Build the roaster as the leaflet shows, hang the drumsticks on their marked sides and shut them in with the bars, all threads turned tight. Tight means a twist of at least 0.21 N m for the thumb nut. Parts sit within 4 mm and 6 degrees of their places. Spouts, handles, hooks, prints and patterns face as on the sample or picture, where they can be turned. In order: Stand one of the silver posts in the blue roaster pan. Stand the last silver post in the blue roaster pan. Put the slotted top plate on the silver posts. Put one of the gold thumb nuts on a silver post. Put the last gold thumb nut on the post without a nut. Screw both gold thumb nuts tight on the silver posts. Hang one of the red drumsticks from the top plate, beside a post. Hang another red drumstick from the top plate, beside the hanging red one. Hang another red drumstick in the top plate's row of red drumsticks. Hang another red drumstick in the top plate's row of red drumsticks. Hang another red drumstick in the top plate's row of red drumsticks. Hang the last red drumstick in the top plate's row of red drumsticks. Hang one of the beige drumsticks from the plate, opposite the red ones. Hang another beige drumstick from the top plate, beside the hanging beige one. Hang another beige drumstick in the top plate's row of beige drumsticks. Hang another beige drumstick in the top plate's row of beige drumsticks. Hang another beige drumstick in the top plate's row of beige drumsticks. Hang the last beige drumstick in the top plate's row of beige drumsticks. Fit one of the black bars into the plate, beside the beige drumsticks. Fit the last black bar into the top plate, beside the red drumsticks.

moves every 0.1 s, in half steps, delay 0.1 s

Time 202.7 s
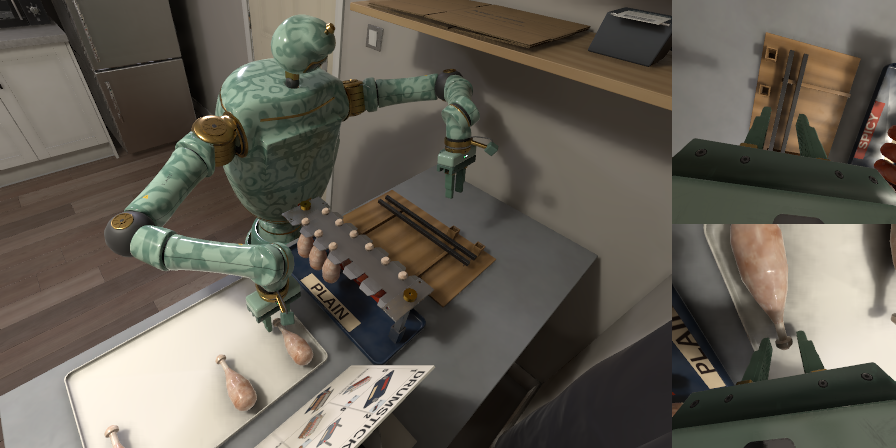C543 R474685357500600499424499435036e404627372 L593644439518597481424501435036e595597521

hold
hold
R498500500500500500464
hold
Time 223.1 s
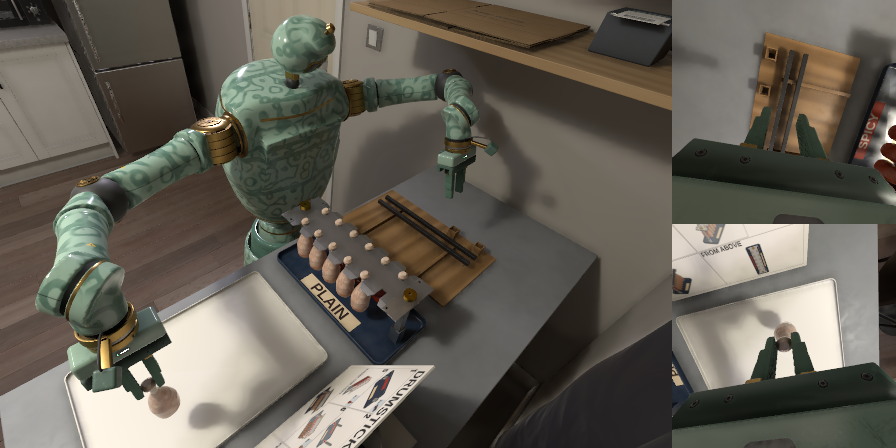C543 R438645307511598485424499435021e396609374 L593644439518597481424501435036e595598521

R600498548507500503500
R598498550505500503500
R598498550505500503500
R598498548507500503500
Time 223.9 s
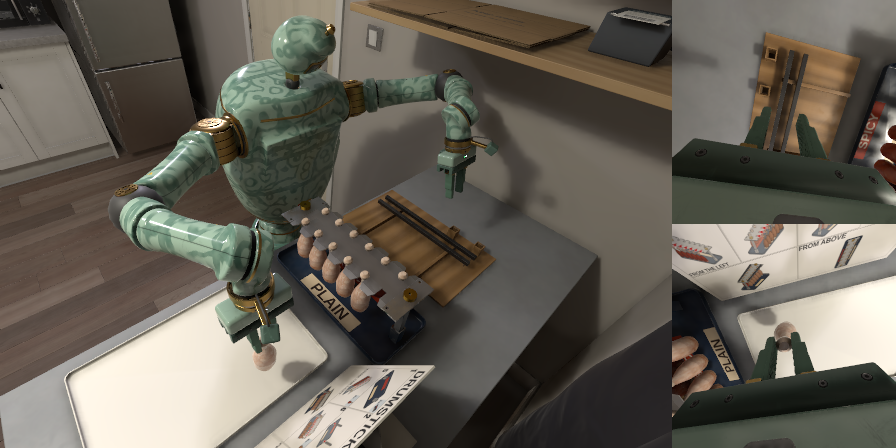C543 R481644326505600492424499435021e421606367 L593644439518597481424501435036e595598521

R598498548505500503500
R598498548505500503500
R596498548505500503500
R594496549505500503500
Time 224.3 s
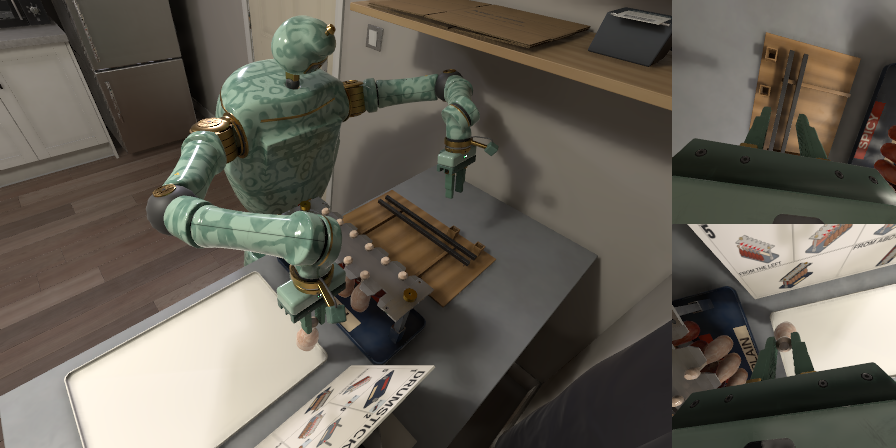C543 R502644336502600496424499435021e440605368 L593644439518597481424501435036e595598521

R586498548505500503500
R578502547
R554502536
R530502524500500500500
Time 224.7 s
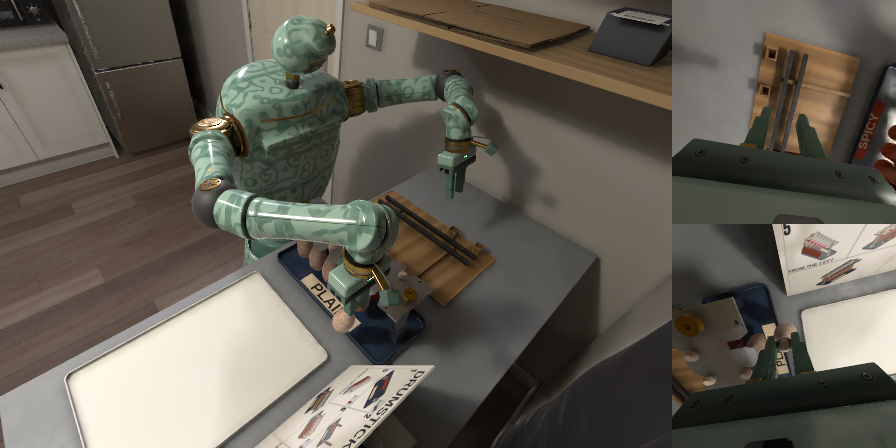C543 R520645345499600499424499435021e455604372 L593644439518597481424501435036e595598521

R512500512
hold
hold
hold
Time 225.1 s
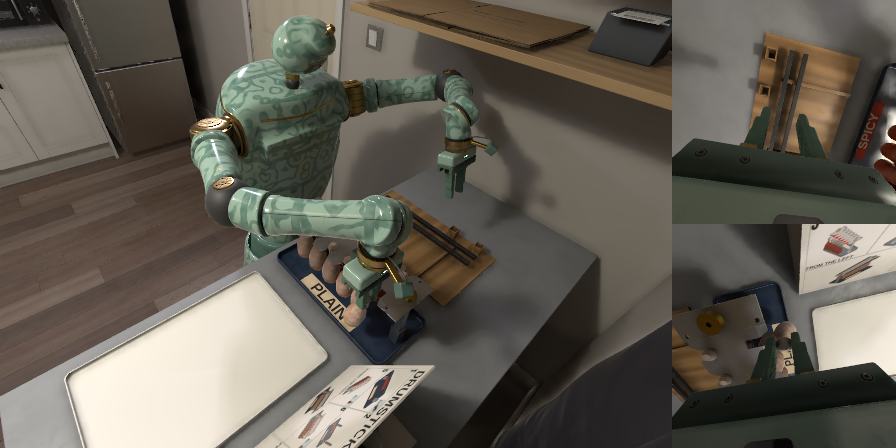C543 R523645347499600499424499435021e456604373 L593644439518597481424501435036e595598521

hold
hold
hold
R496498501
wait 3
R503498504498500498500
R507498505493500495500
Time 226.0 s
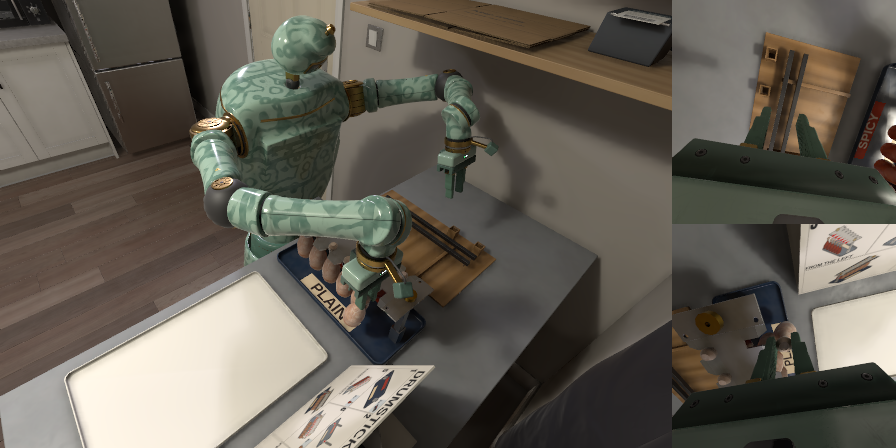C543 R522645347500600499424499435021e456604372 L593644439518597481424501435036e595598521

R514500510486500490500
R520502515482500487500
R527502520482500487500
R530500524484500488500
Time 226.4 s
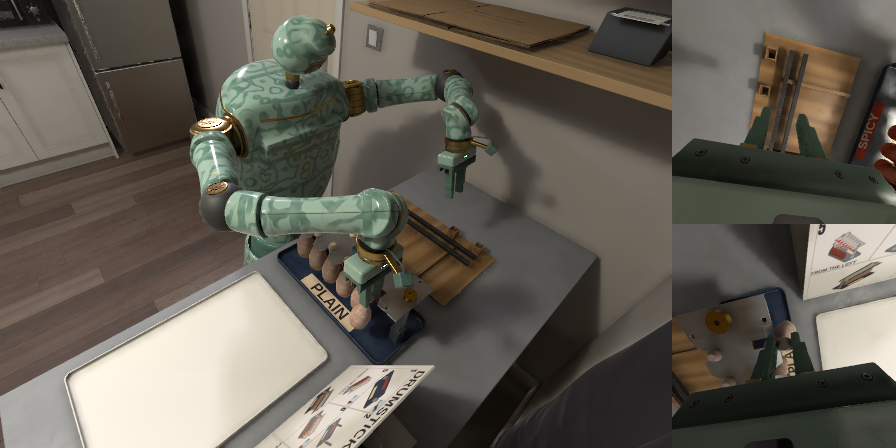C543 R527646350508599486424497435021e453607371 L593644439518597481424501435036e595598521

R528502524491500493500
R526504522495500497500
R517504516
R509502509e511510504
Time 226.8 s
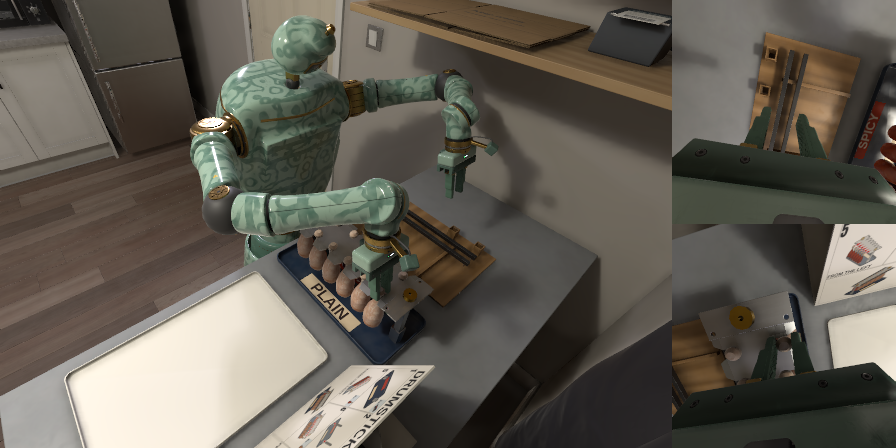C543 R532647354511598482424497436021e456608372 L593644439518597481424501435036e595598521

hold
hold
hold
hold
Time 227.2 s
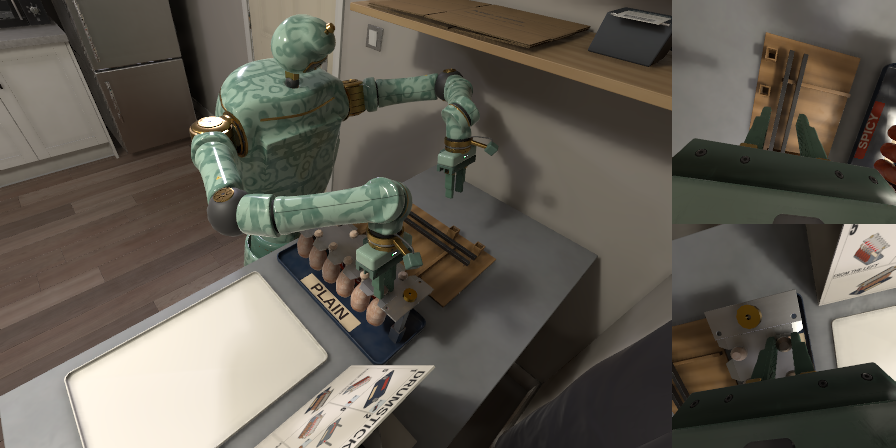C543 R533647354511598482424497436021e456609372 L593644439518597481424501435036e595597521

R498498502500500500515 L498498500500500500488
hold
hold
L500500502
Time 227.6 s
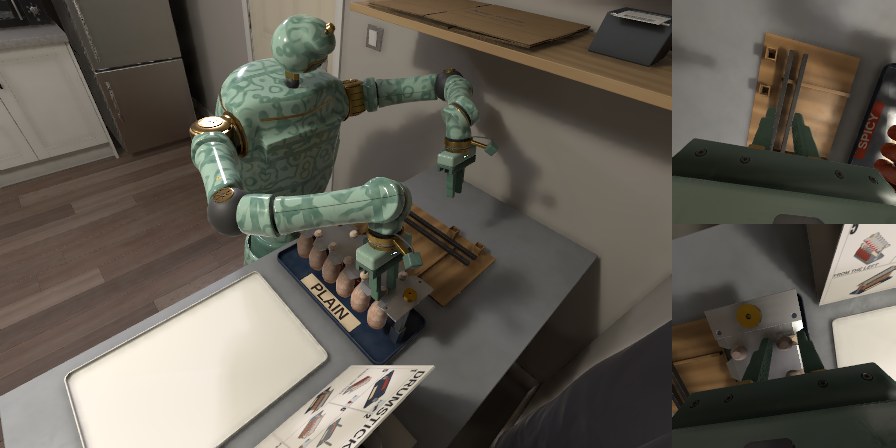C543 R533647355511598482424497436036e456609372 L593644439518597481424501435024e595597520

L500502500
R498488500 L495514495
R496474501 L490534485
R482460503 L482562472
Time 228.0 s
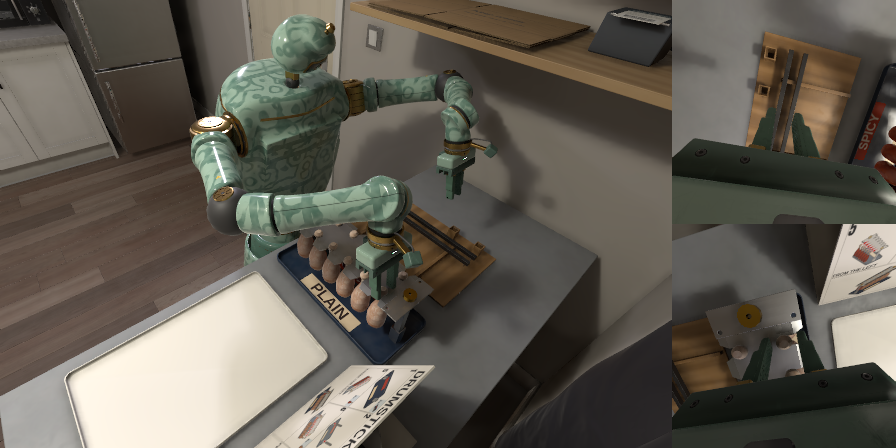C543 R532644355511598482424497436036e456608372 L592647438518597481424501435024e595599519

R462456506502500502500 L478582463
R431466510505500503500 L479574467
R405480514507500505500 L484552476
R390488519507500505500 L490522489
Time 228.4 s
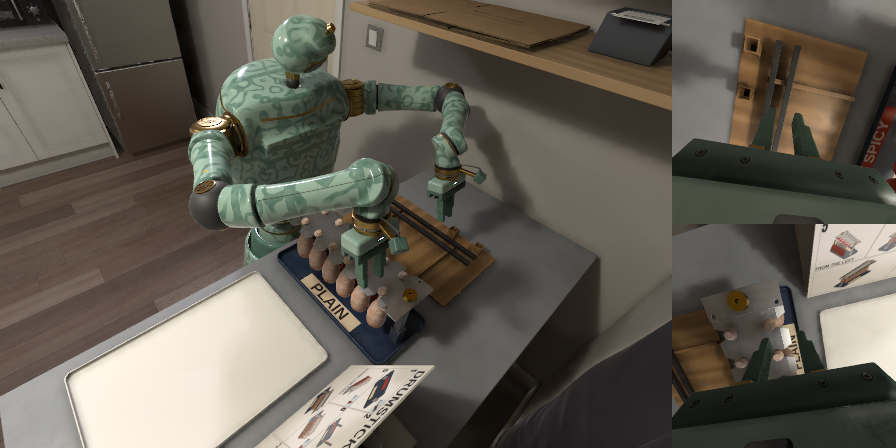C543 R517638357509598485424497435036e445604369 L588663431518597482424501435024e595606511

R388492519509500505500 L495506497
R386494511509500505500
R387492501509500507500
R387490489509500507500
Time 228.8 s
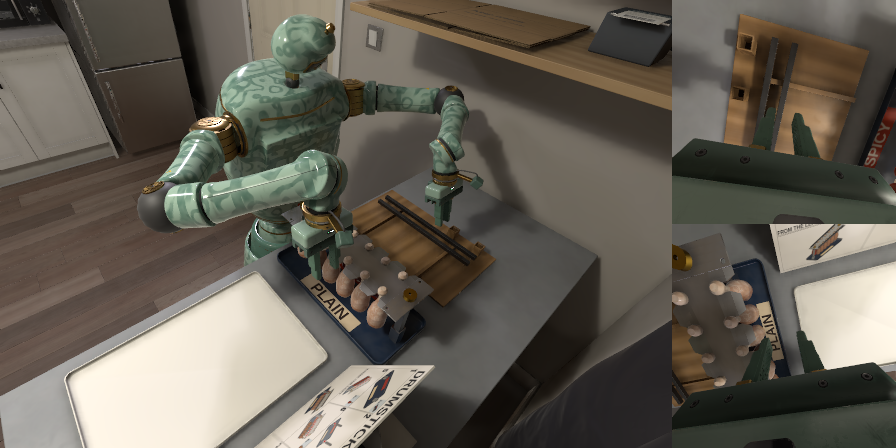C543 R496636359507599490424498435036e423604368 L588663430518597481424501435024e595607511

R386488481507500507500
R385488477507500507500
R387486474507500507500
R393486476509500507500
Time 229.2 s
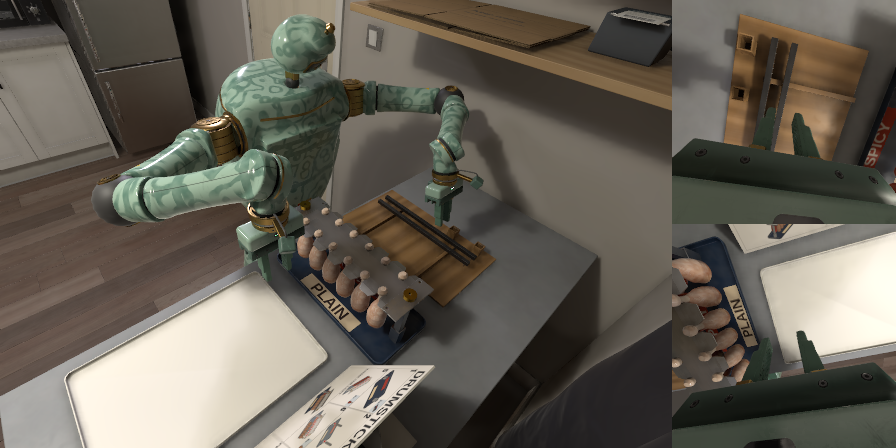C543 R472634354503600495424499435036e404603371 L588663430518597481424501435024e595607511

R400488479507500505500
R423492483505500505500
R448494488
R477496493502500502500
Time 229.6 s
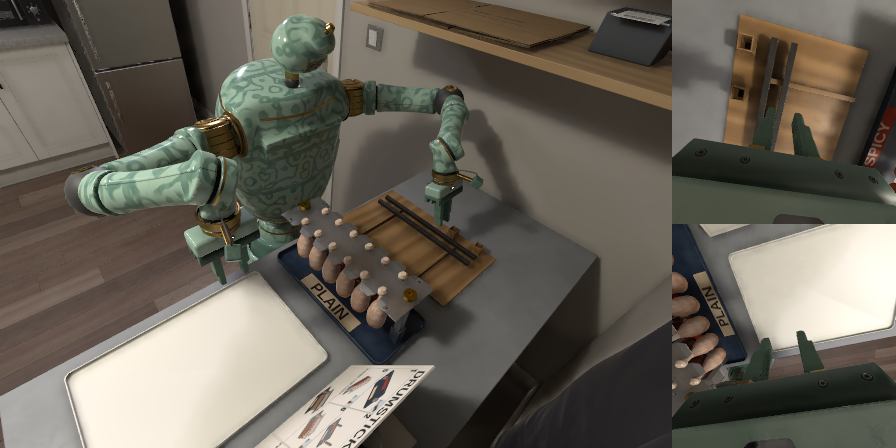C543 R455632351500600499424499435036e393603376 L588663431518597481424501435024e595607511

hold
hold
hold
L495506507
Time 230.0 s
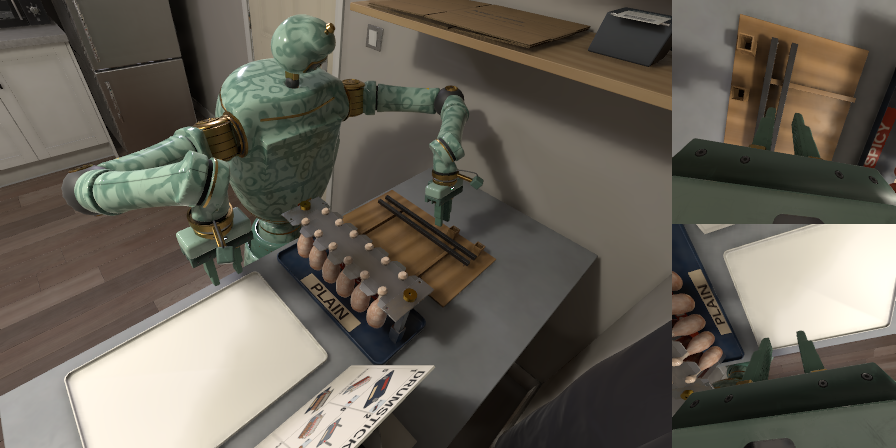C543 R455632351500600500424500435036e392603376 L588663431518597481424501435024e595607511

L488514516
L476530532
L466542544
L462552546
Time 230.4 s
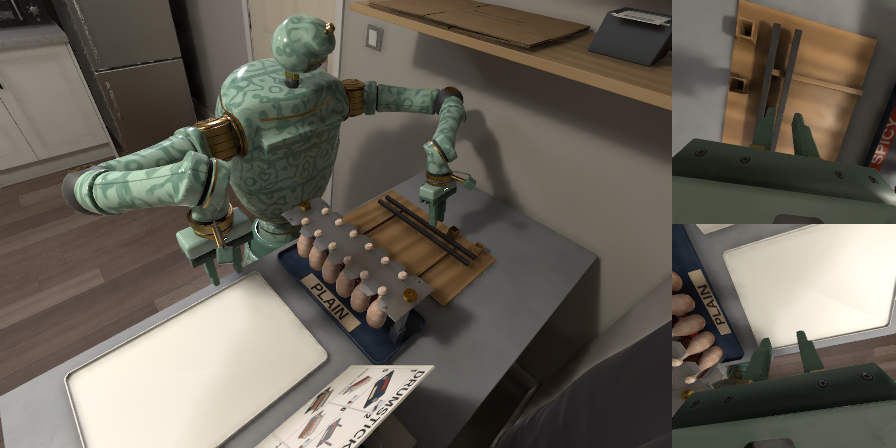C543 R455632351500600500424500435036e392603376 L583669436518597481424501435024e596610515

L467554539
L478552528
L488544516
L495532507
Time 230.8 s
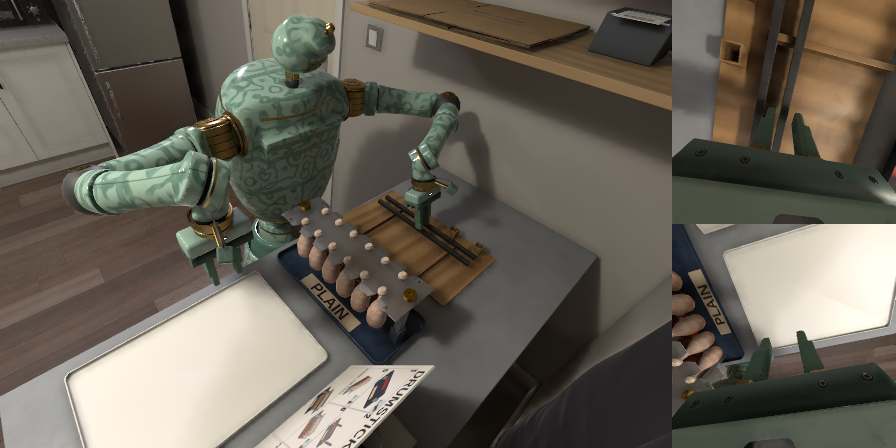C543 R455632351500600500424500435036e392603376 L578680442518596481424501435024e597615518

L498520502
L500510500
hold
hold
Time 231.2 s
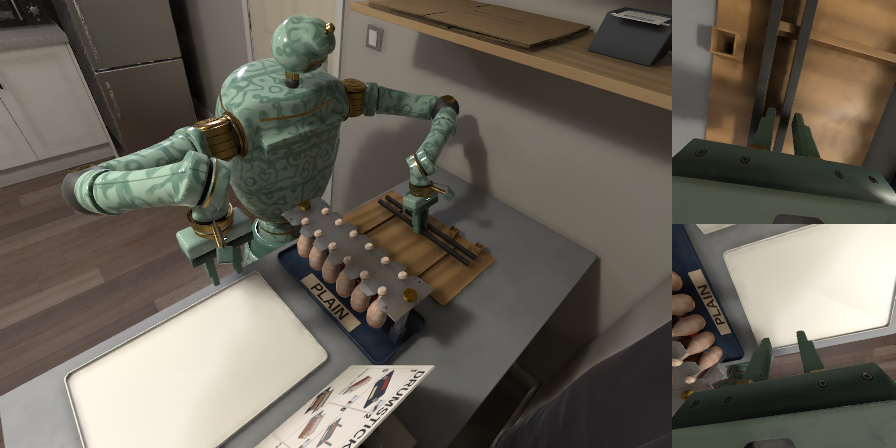C543 R455632351500600499424500435036e392603376 L578683443518597481424501435024e597617518

hold
L498498500500500500476
hold
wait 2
L500494500
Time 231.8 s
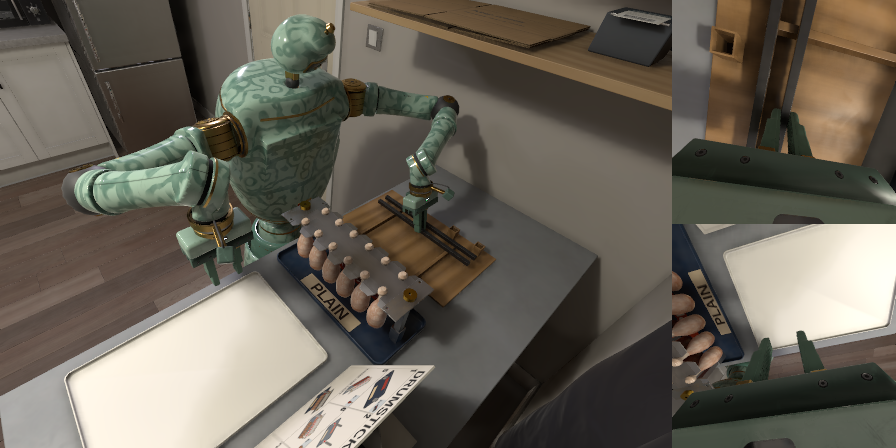C543 R455632351500600499424500435036e392603376 L578683442518597481424501435011e597617518

L500482500
L498462498
L493442497
L484428486
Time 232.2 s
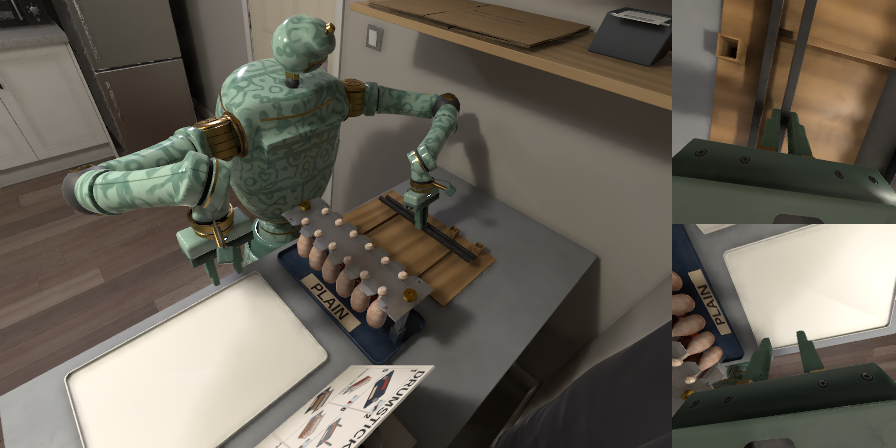C543 R455632351500600499424500435036e392603376 L578676442518597481424501435011e597614518

L469424470
R498500500 L453428454
L443432446
L439434440
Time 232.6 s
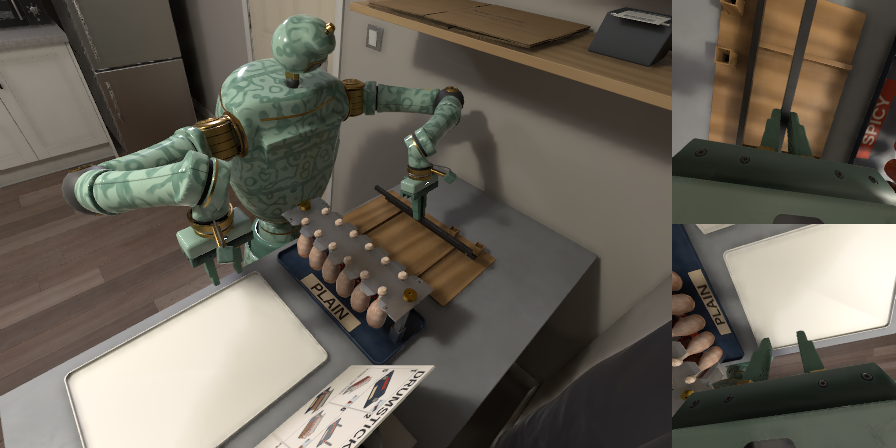C543 R455632351500600499424500435036e392603376 L569661433518597481424501434011e594605506

L437432441
L437434441
L439434440
L439436440
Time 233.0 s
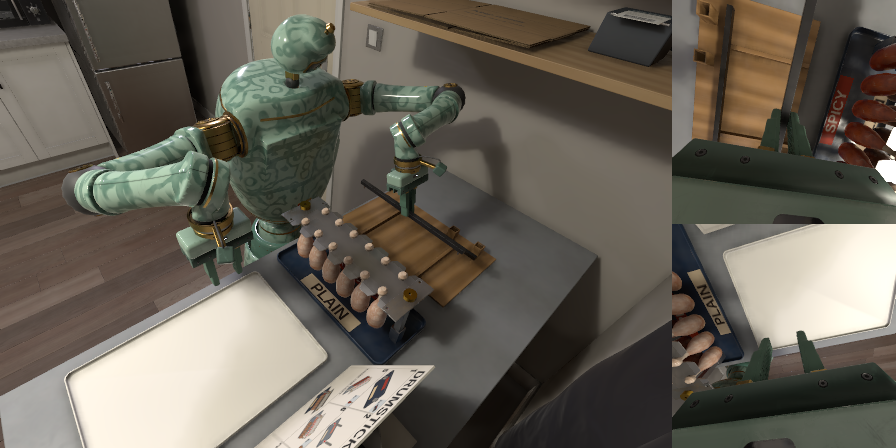C543 R455632351500600499424499435036e392603376 L556647420518597481425501434011e586597490

L437438441
L432448437
L427464434
L423482433
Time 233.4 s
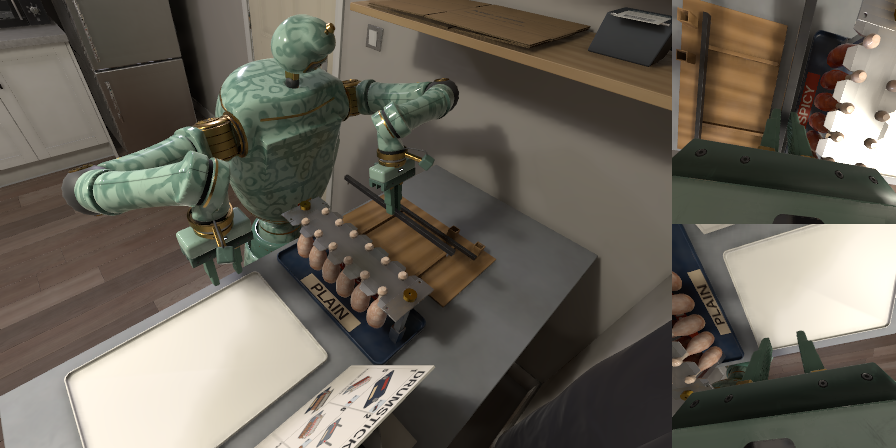C543 R455632351500600499424499435036e392603376 L541636407518597481425501434011e574589475

L421492431
L419498431
L419500429
L419504431
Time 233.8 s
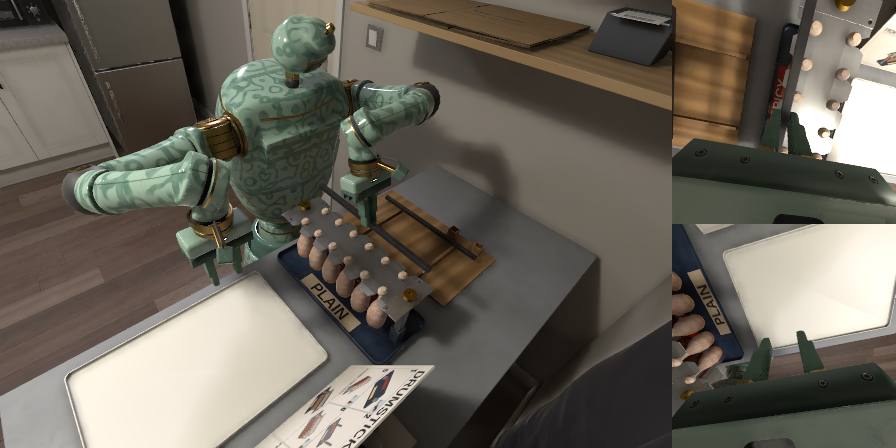C543 R455632351500600499424499435036e392603376 L522635390518597481425502434011e555588461

L423506435
L437512445
L456522460
L472526474
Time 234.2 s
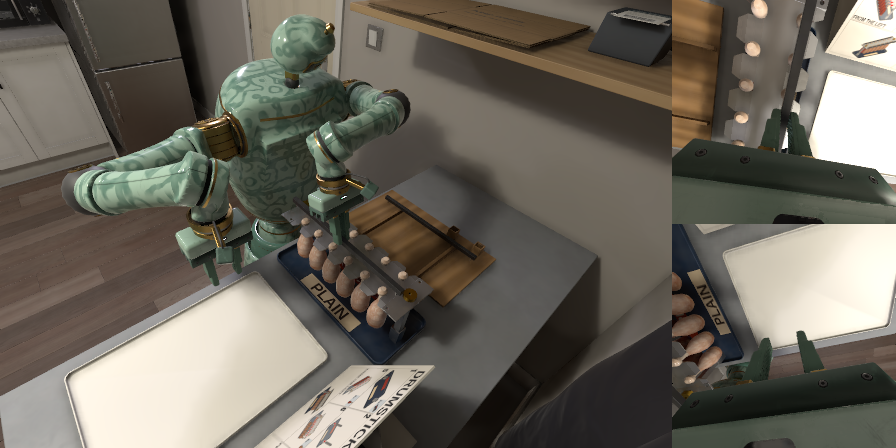C543 R454632351500600499424500435036e392603376 L510638380518596481425501434011e537591452

L486520486
L495512495
hold
hold
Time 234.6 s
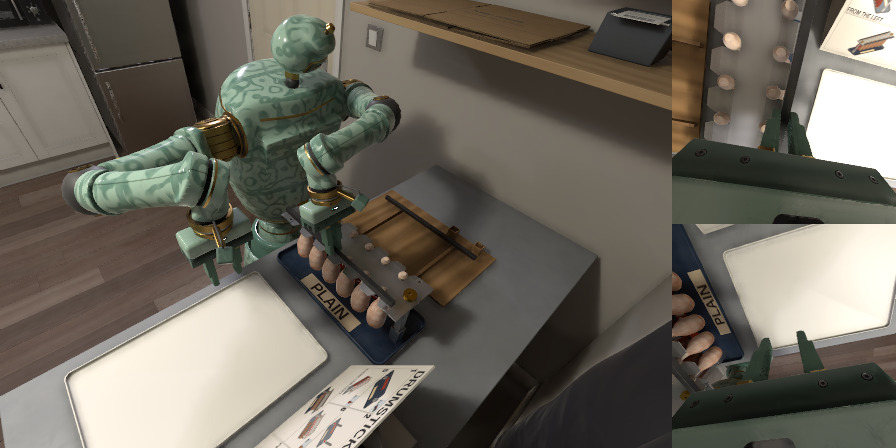C543 R455632351500600499424500435036e392603376 L509641378519596480425501434011e534594451

hold
hold
L498502502
L498508502
L500516502
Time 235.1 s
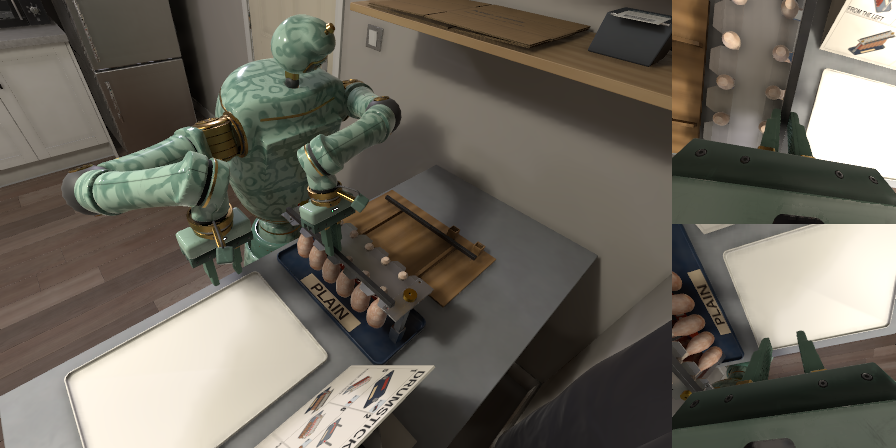C543 R455632351500600500424500435036e392603376 L508642378518596480424501435011e535594451

L500520502
L500516502
L500512502
hold
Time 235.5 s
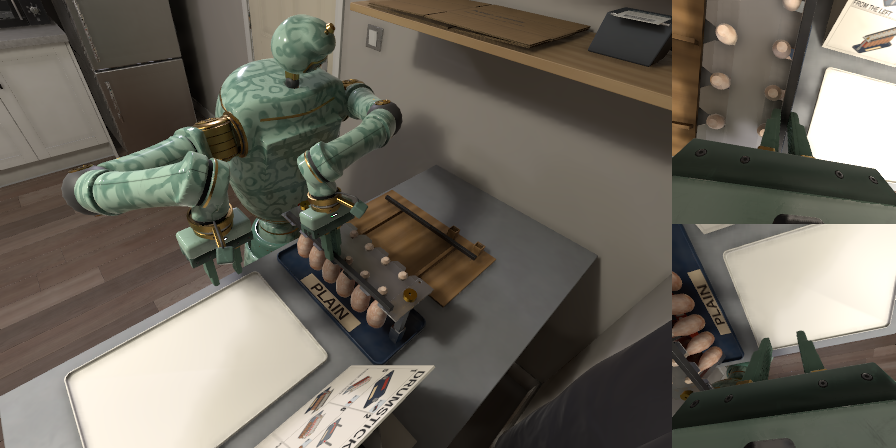C543 R455632351500600500424500435036e392603376 L508646378518596480424501434011e536596451

hold
L500498500
hold
L500500502500500500513
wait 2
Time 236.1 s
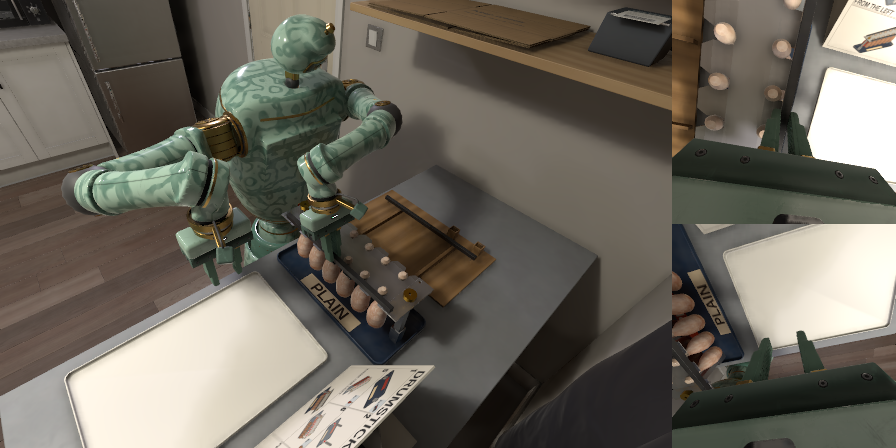C543 R455632351500600500424500435036e392603376 L509647378518596480424501434024e536597451

L500498500
L500496500
L498486500
L498474502
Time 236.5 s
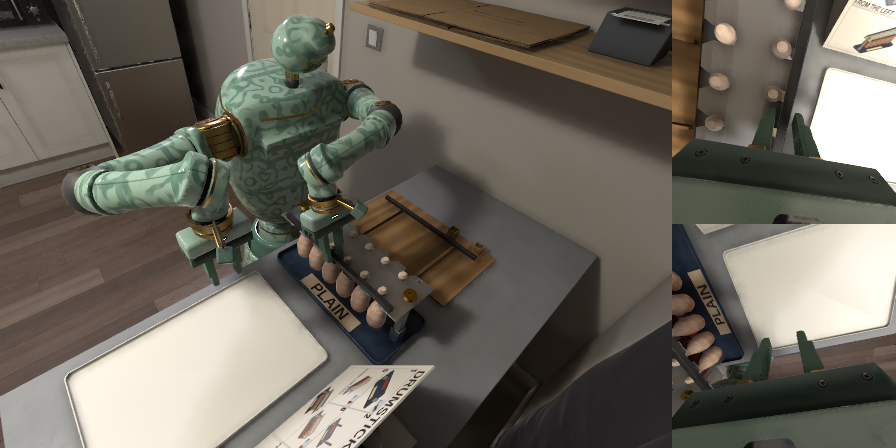C543 R455632351500600500424500435036e392603376 L509645378518596480425501434024e535596451

L505460507
L518450513
L543460528
L565478543
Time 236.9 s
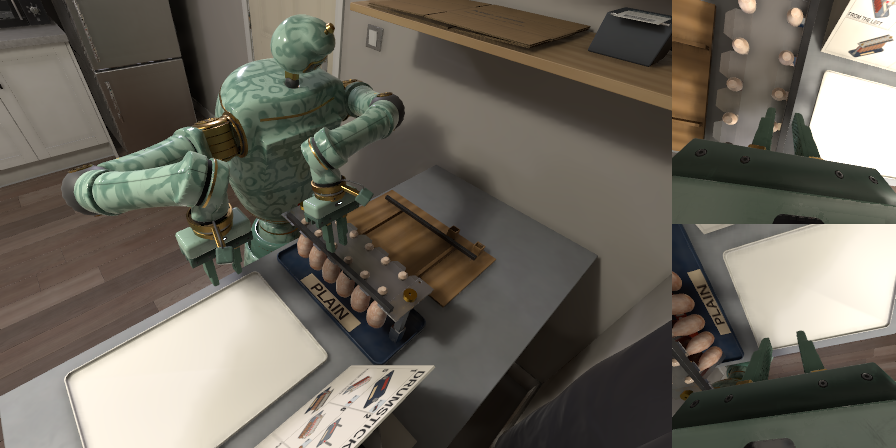C543 R454632351500600500424500435036e392603376 L513637381518596480424501434024e540590454

L583494554
L590502561e603502551
L594506563e599510556
L594506563
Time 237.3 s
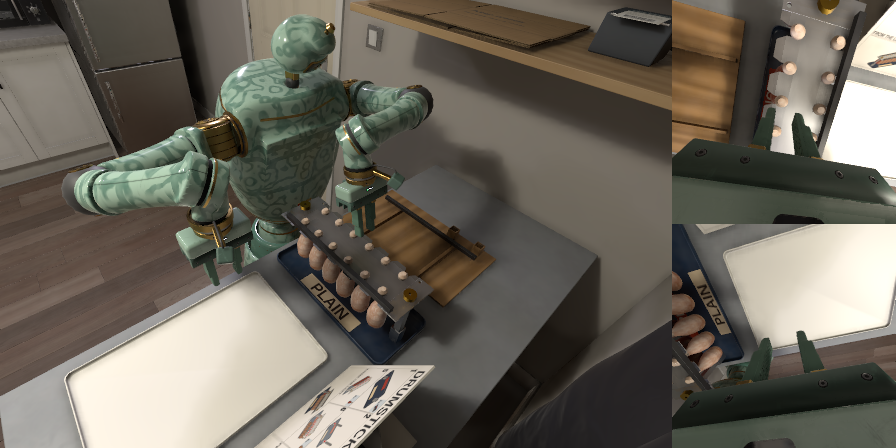C543 R455632351500600500424500435036e392603376 L534637394518596480424501434024e561590464

L594508561
L592512561
L590522563
L588532562
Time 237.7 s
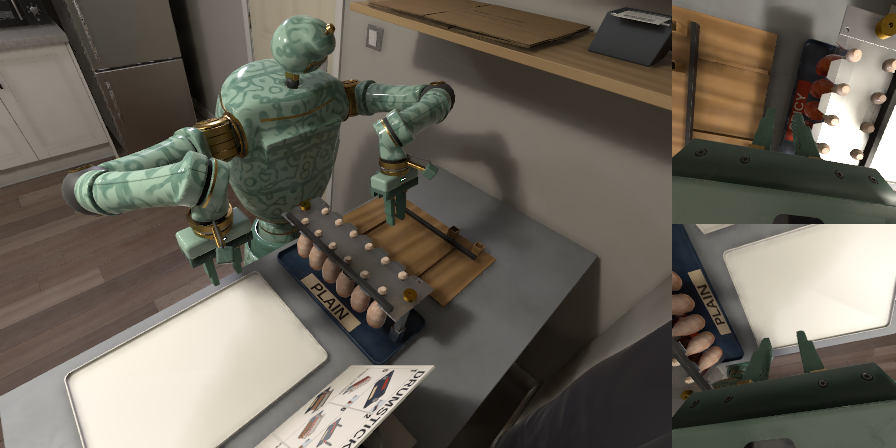C543 R454632351500600500424500435036e392603376 L551640405518596480424501435024e578592478

L584538560
L582542561
L582544561
L582544559
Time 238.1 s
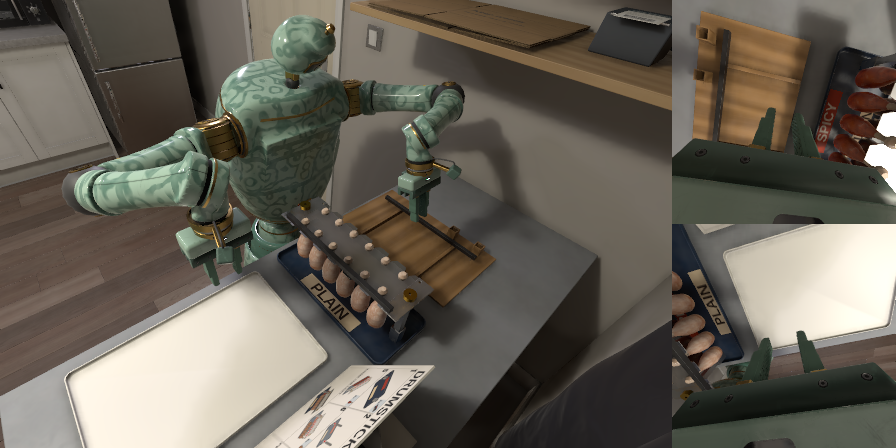C543 R455632351500600500424500435036e392603376 L569649418518596481424501435024e589598494

L582544559
L582544559
L579542557
L573538554
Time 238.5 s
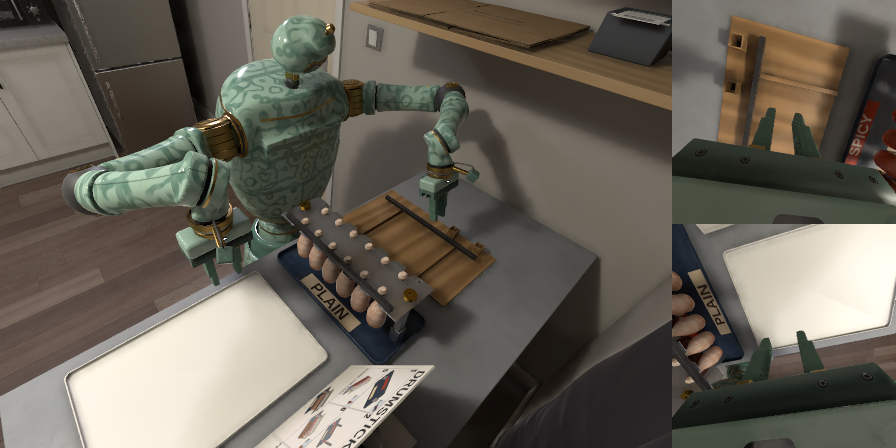C543 R455632351500600500424500435036e392603376 L586658430518597481424501435024e595604511

L555530540
L536518525
L516508512
hold
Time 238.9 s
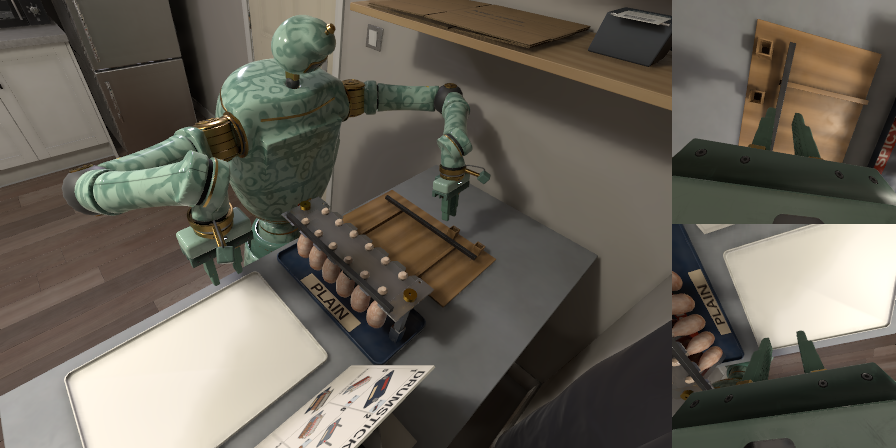C543 R455632351500600500424500435036e392603376 L595663437517597481424501435024e596607518

hold
hold
L495504507
L488514516
L474530530
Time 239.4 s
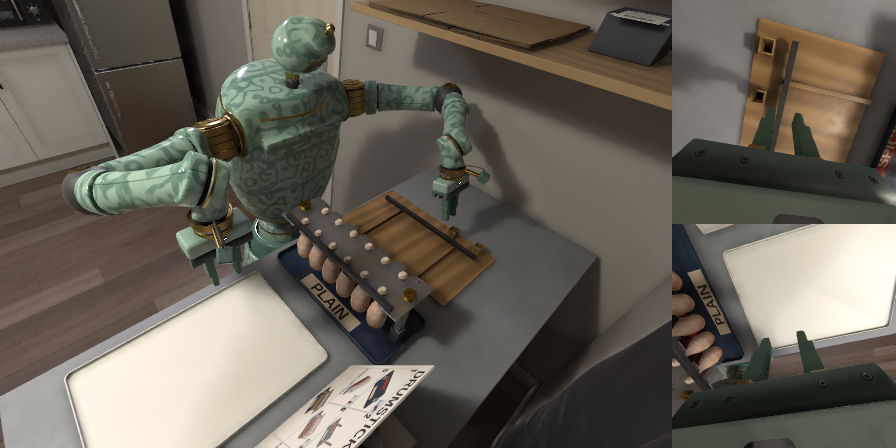C543 R455632351500600500424500435036e392603376 L593665438518597481424501435024e597608519

L466542542
L464552546
L468554541
L478552528
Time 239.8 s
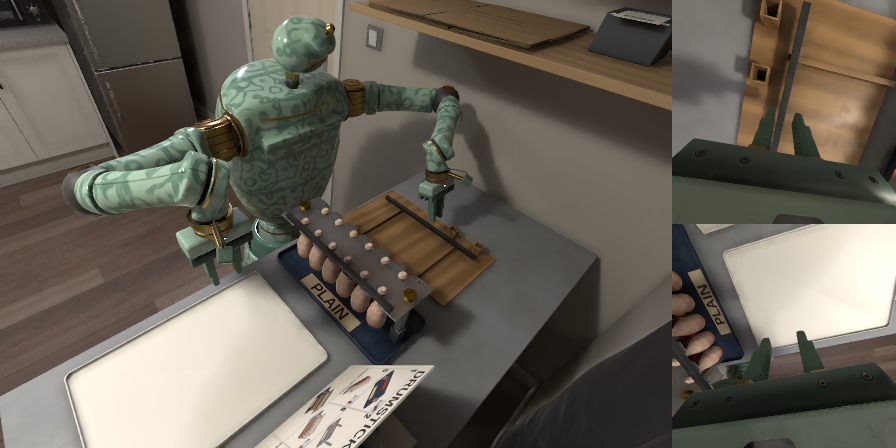C543 R455632351500600500424500435036e392603376 L586675447518597481424501435024e597613526

L488544512
L495532505
L498520502
L500510502
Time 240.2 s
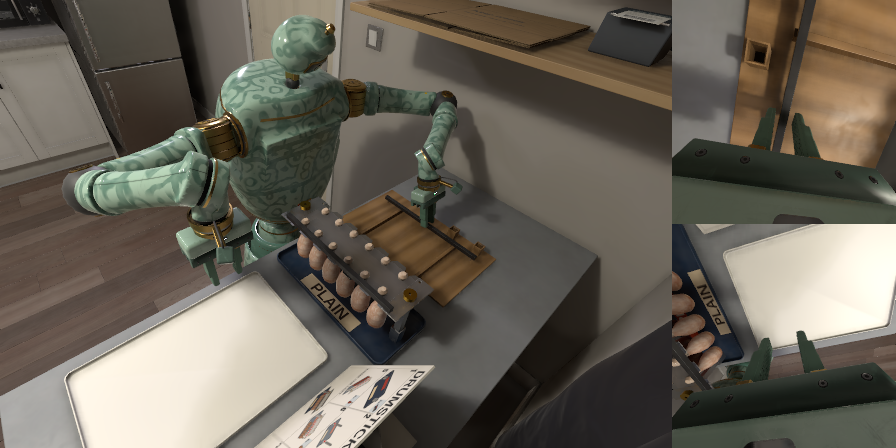C543 R455632351500600500424500435036e392603376 L585682448518597481424501435024e597617526

hold
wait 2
L500498500500500500475
hold
hold
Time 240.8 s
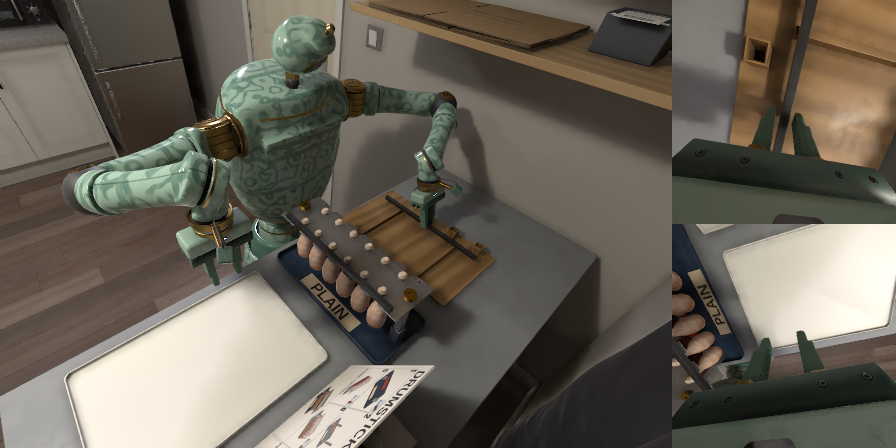C543 R455632351500600499424500435036e392603376 L585683448518597481424501435011e597617526

hold
L498494500
L498484500
L498464498
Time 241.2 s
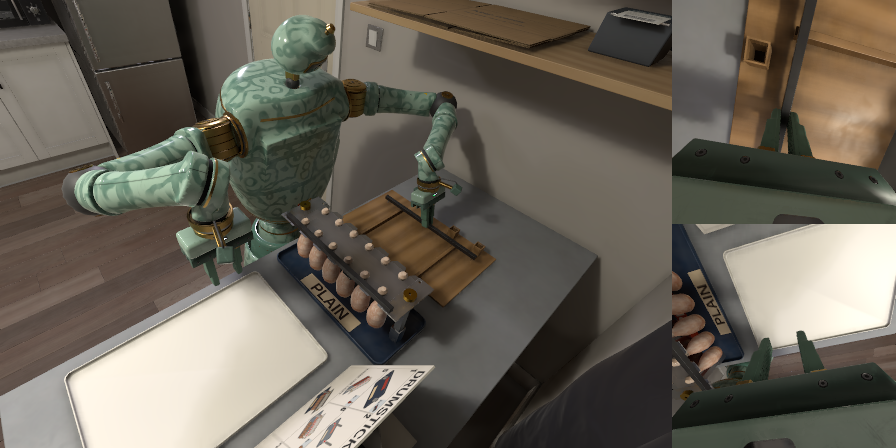C543 R455632351500600500424500435036e392603376 L585682448518597481424501435011e597617526

L495442497
L484430486
L467430471
L450436453
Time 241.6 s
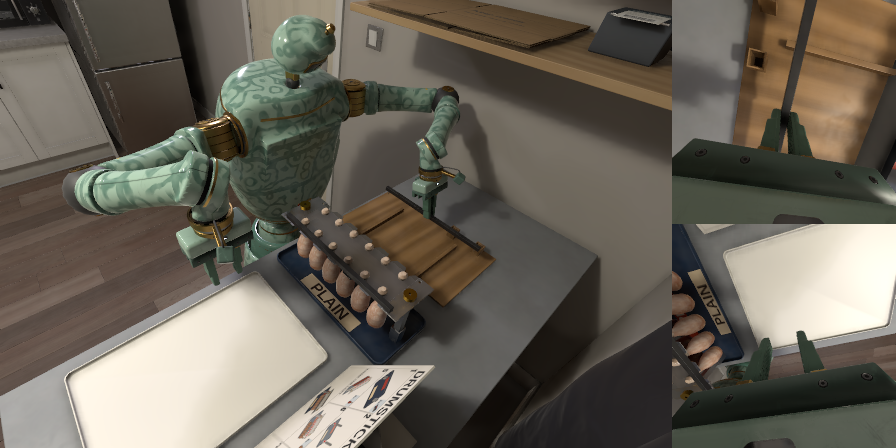C543 R455632351500600499424500435036e392603376 L581669445518597481424501435011e597611523

L441440442e490460423
L434442439
L432442437
L432444437
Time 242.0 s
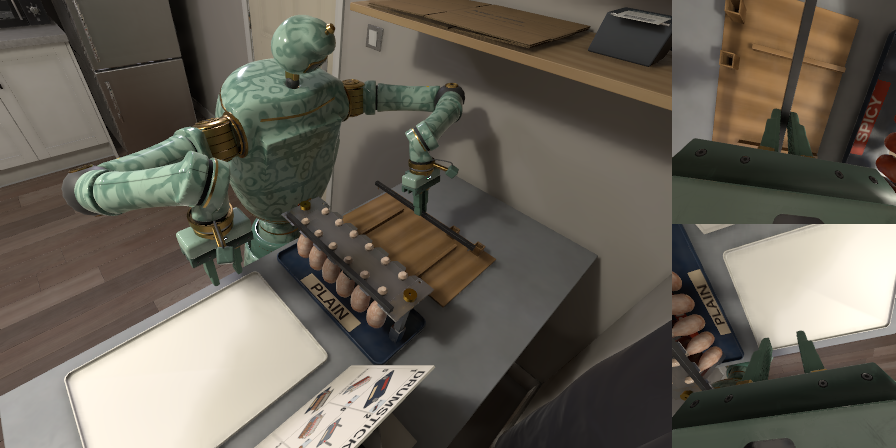C543 R455632351500600499424499435036e392603376 L566655430518597482425501434011e594603505

L434444437
L434444437
L434444437
L432450435
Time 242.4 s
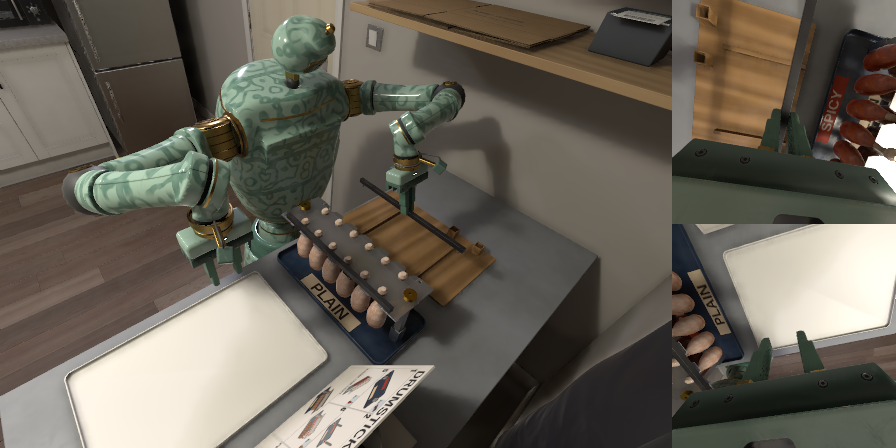C543 R455632351500600499424499435036e392603376 L552643417518597481425501434011e585595488

L429458434
L426474436
L423488435
L430502440
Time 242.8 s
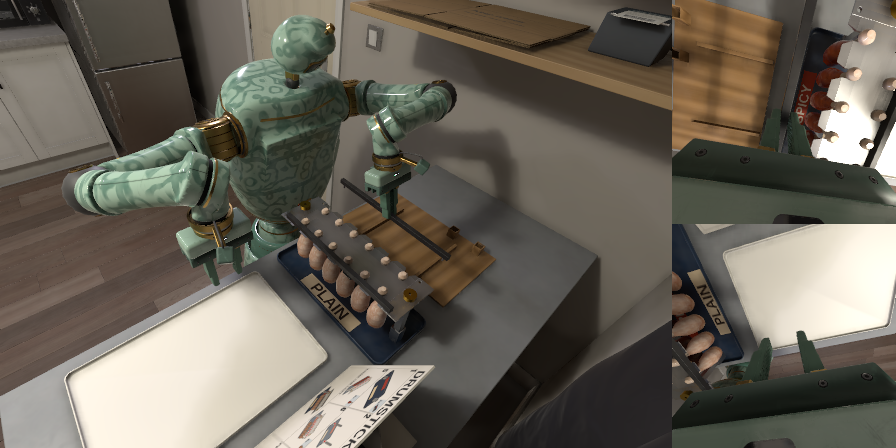C543 R455632351500600499424499435036e392603376 L539639404518597482425502434011e572590472

L442510448
L458512464
L475510480
L489506492
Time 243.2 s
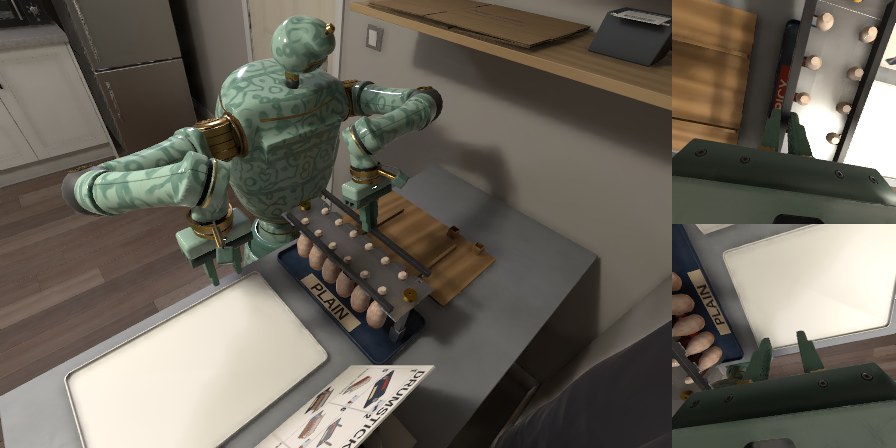C543 R455632351500600499424500435036e392603376 L529641396518596481425501434011e562592464

hold
hold
hold
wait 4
L500502502
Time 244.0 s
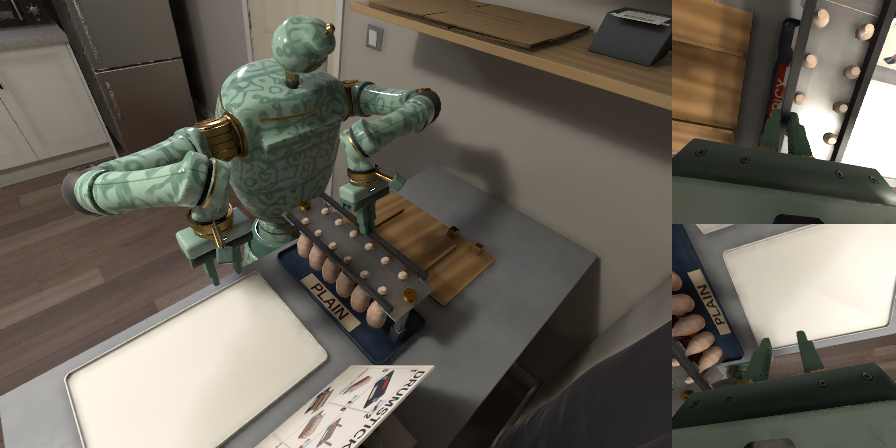C543 R455632351500600500424500435036e392603376 L529641395518596481424501434011e562592464

L500508502
L500516502
L500520500
L500518500
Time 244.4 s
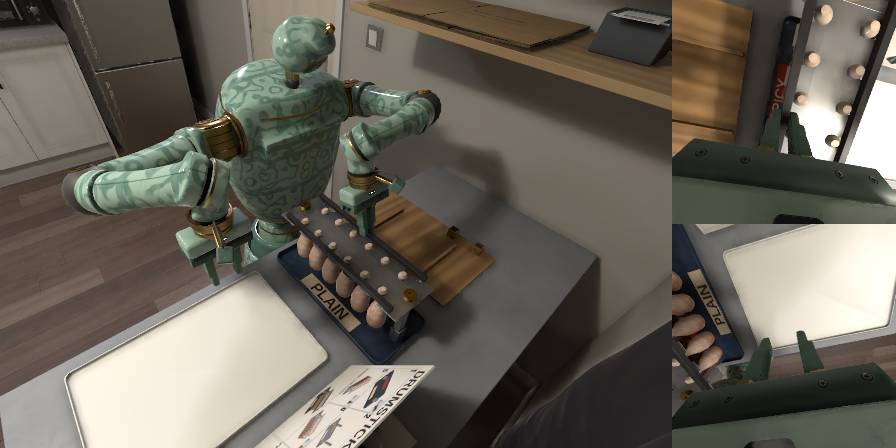C543 R455632351500600500424500435036e392603376 L529645395518596481425501434011e563594463

L500512502
L500506502
hold
hold
L498500502500500500513
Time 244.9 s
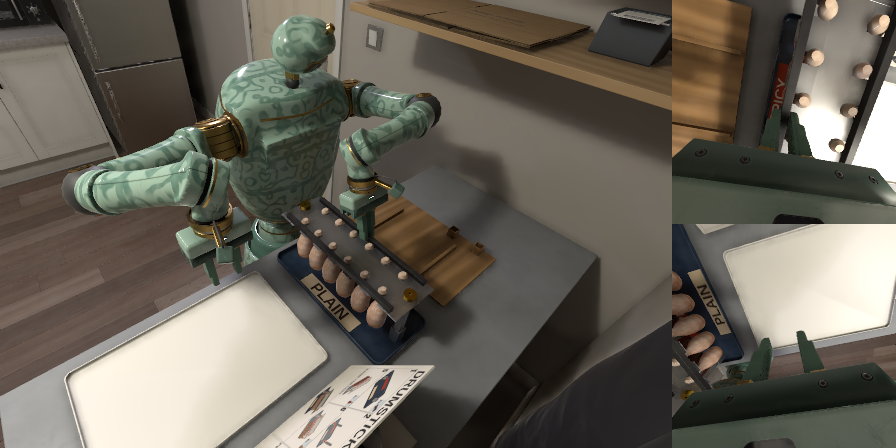C543 R455632351500600499424500435036e392603376 L529647395518596481424501434011e563595463

hold
hold
L500498500
L500496500
L500486500
